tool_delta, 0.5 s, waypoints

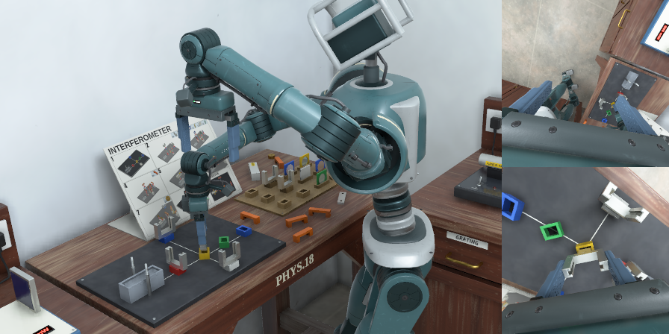R -190 887 1693, 0 100 0, 4 0 -100, 65. L -115 495 1298, 0 100 -1, -82 0 57, 110. Base. Camera 1824, -2 38 92, 100 7 0

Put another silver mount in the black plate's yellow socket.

R500500510500500499490 L500500500 B500500500
